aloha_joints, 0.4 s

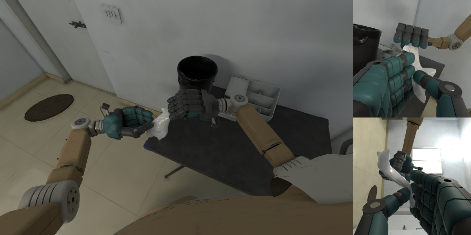R joints 3 26 85 116 -77 -91, 468 -161 988, 25 97 0, 1 0 100, 0, tips 0 -15 179, 43 6 185, 14 6 185, -14 6 185, -43 6 185. L joints 31 4 45 93 -99 -2, 480 -40 933, -25 -97 0, -94 24 24, 0, tips 0 16 179, 43 -5 184, 14 -5 184, -14 -5 184, -43 -5 184. Torso joints 599. Camera 89 -28 1488, 55 -20 -81, -35 -94 0
[0.548, 0.064, 0.779, 1.627, -1.721, -0.041, 0.00, 0.000, 0.016, 0.179, 0.043, -0.005, 0.184, 0.014, -0.005, 0.184, -0.014, -0.005, 0.184, -0.043, -0.005, 0.184, 0.057, 0.454, 1.492, 2.030, -1.338, -1.589, 0.00, 0.000, -0.015, 0.179, 0.043, 0.006, 0.185, 0.014, 0.006, 0.185, -0.014, 0.006, 0.185, -0.043, 0.006, 0.185, 0.599]

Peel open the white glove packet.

[0.546, 0.061, 0.787, 1.624, -1.719, -0.035, 0.00, 0.000, -0.009, 0.166, 0.043, 0.007, 0.179, 0.014, 0.007, 0.179, -0.014, 0.007, 0.179, -0.043, 0.007, 0.179, 0.058, 0.455, 1.491, 2.030, -1.340, -1.589, 0.00, 0.000, 0.011, 0.166, 0.043, -0.008, 0.178, 0.014, -0.008, 0.178, -0.014, -0.008, 0.178, -0.043, -0.008, 0.178, 0.599]
